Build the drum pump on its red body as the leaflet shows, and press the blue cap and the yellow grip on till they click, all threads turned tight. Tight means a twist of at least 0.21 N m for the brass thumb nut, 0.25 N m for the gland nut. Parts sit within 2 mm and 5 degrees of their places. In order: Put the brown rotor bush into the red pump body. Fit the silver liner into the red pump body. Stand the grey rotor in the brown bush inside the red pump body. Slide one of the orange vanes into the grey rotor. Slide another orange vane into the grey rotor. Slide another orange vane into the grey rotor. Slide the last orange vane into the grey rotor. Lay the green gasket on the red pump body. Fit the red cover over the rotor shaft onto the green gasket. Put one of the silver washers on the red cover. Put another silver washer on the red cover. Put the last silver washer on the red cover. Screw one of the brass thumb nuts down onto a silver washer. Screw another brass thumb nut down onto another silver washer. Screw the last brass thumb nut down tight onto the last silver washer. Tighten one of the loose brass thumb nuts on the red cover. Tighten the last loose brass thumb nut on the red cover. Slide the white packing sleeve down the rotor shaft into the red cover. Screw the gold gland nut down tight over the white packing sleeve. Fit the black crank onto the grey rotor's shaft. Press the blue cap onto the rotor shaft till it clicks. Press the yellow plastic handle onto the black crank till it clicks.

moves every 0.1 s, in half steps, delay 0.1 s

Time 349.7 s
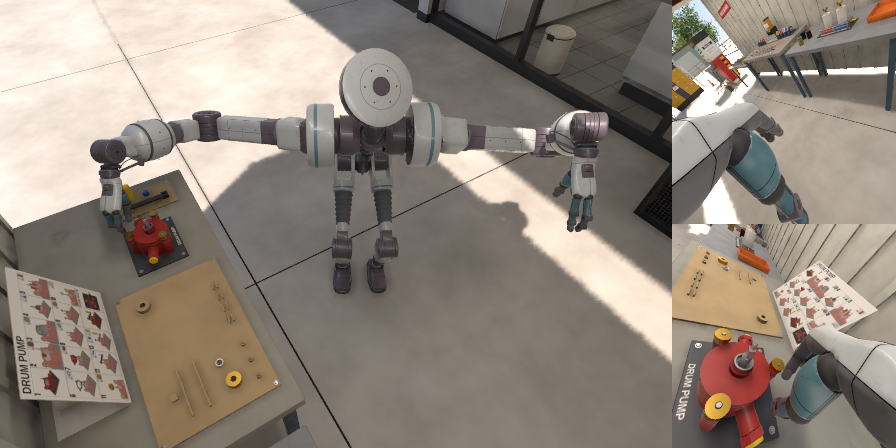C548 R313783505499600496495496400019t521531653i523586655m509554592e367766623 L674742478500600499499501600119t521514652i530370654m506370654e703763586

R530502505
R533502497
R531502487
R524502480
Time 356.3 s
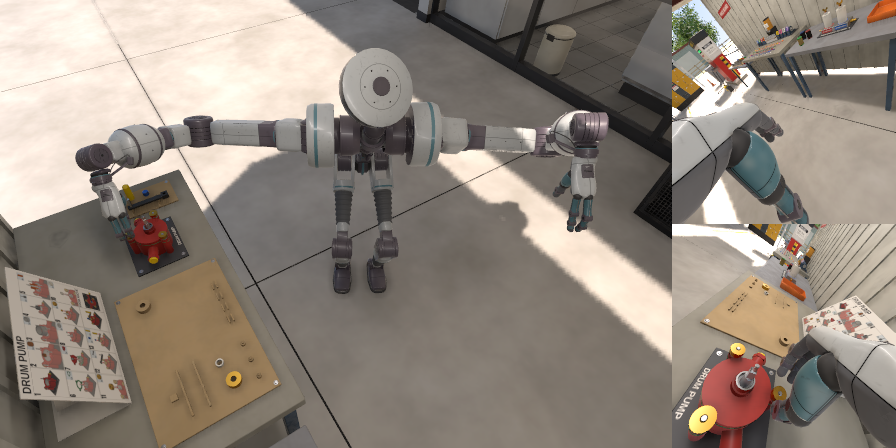C548 R319778495501600496533496406039t521527653i533586655m509586655e362762608 L674742478500600499499501600119t521514652i530370654m506370654e703763586

R496502499500488500500t500502500
R496500497500488500500t500506499i500497499m500498499
R496500497500490500500t500502500i501500500m500501500
Rt500502500i500499500m500499500
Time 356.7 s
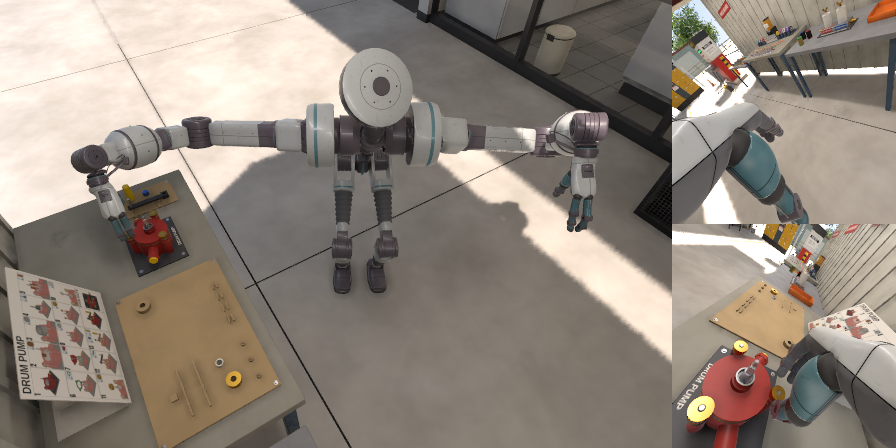C548 R318778495502600496542495409037t521527653i533585654m509585654e361761605 L674742478500600499499501600119t521514652i530370654m506370654e703763586

Rt500504500i500499500m500499500
Rt500502500i500501500m500501500
Ri500501500m500501500
R500502500502496500500
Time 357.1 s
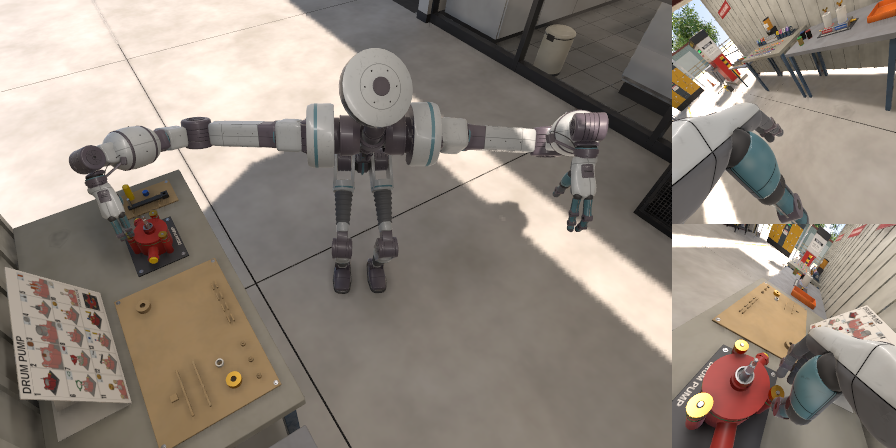C548 R318778495502600496543495410033t522531653i534584654m509585654e361761604 L674742478500600499499501600119t521514652i530370654m506370654e703763586

R500506500502484500500e496486487
R500512500500476500500
R498516500500478500500
R498518500500484500500
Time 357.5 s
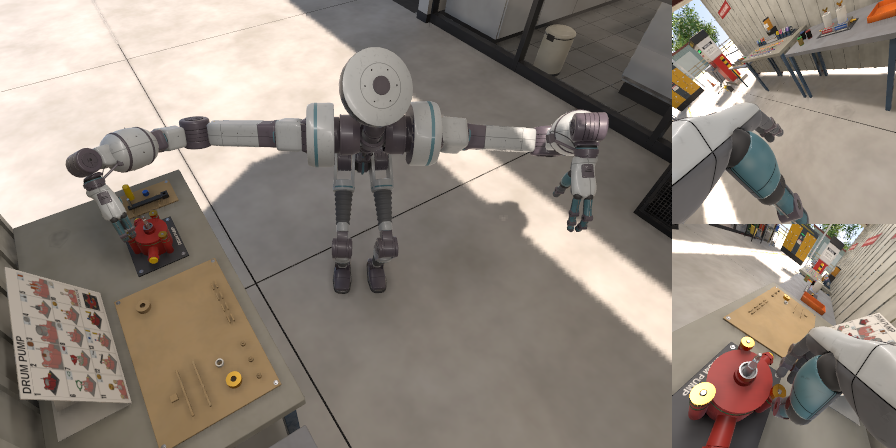C548 R318780495502600496554496416033t522531653i534585654m509585654e361759602 L674742478500600499499501600119t521514652i530370654m506370654e702762586

R500520500502492500500
R500518500
R500510500
hold
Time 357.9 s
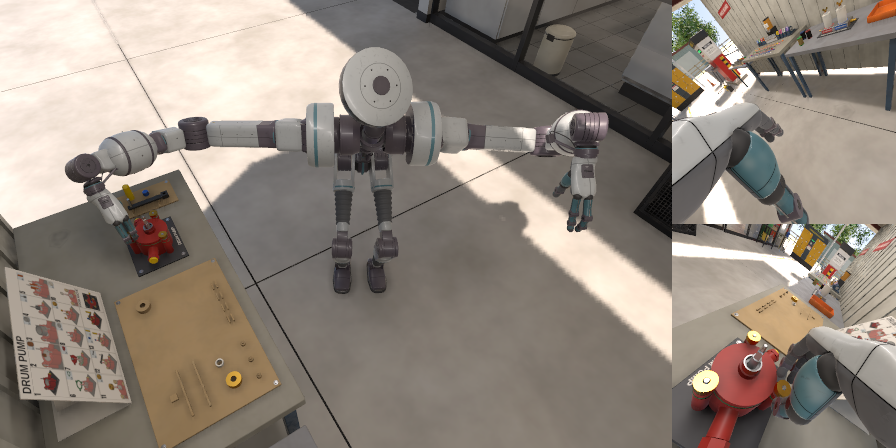C548 R317784495502600497559497419033t522531653i534585654m509585654e360759600 L674742478500600499499501600119t521514652i530370654m506370654e702762586

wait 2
Rt500504500i500497500m500496500
Rt500505500i500496500
Ri500496500m500495500
Rt500504500i500496500m500495500
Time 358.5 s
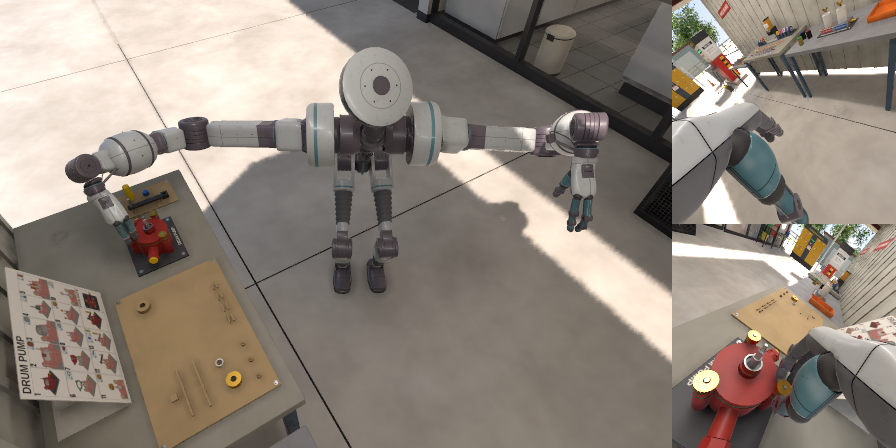C548 R317784495502600497559497419027t522535653i534582654m509582654e360759601 L674742478500600499499501600119t521514652i530370654m506370654e702762586

Rt500504500i500496500m500495500
Rt500501500i500496500m500500501
Rt500499500i500495500m500501500
Rt500502499i500499500m500498499
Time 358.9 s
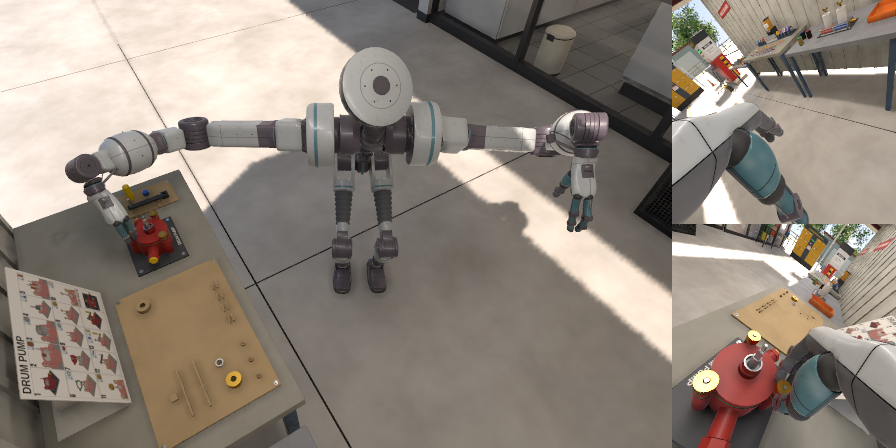C548 R317784495502600497559497419022t522536654i534578655m509580655e360759601 L674742478500600499499501600119t521514652i530370654m506370654e702762586

Rt501518495i499493498m499490496
Rt502528491i498489496m499486494
hold
Rt503528490i498487495m500486494
Rt503528489m500485494
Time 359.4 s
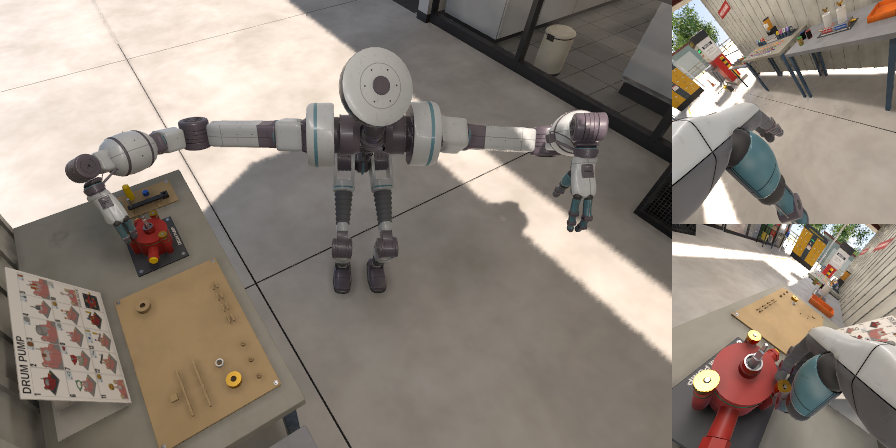C548 R317784495502600497559497419018t522539653i534576654m508578654e360759601 L674742478500600499499501600119t521514652i530370654m506370654e702762586

Rt503529489
Rt502529489
hold
hold
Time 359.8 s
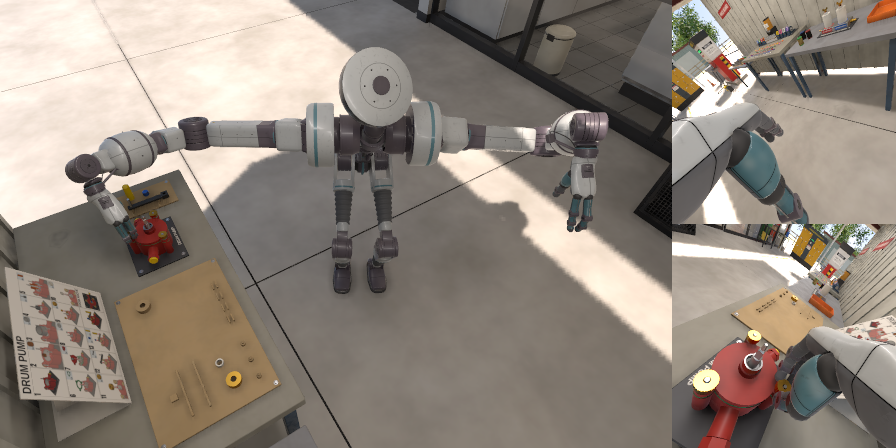C548 R317784495502600497558497419017t522539653i534576654m509578654e360759601 L674742478500600499499501600119t521514652i530370654m506370654e702762586

R502498498
hold
Rt502532487i497486495m499483493
Rt503536485i497484494m499481492
Rt504538483i497483493m498480491
